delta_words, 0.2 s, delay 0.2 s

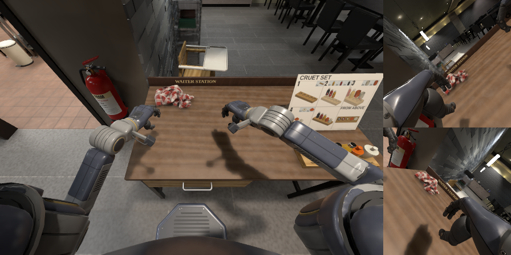R 159 470 379, -8 97 23, -33 -25 91, 32, tips 15 23 124, 24 70 125, 6 71 125, -10 40 66, -22 39 59. L -161 470 374, 13 90 41, -27 43 -86, 35, tips 15 -22 124, 24 -71 125, 6 -72 125, -10 -40 66, -21 -39 60. Base. Head 0 54. Camera 1452, 0 81 58, 100 0 0

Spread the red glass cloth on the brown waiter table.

R left 1 close 1t500500500i500500500m500501500r500500500l500500500 L left 1 close 1t500500500m500499500r500500499l500500500 B576493500
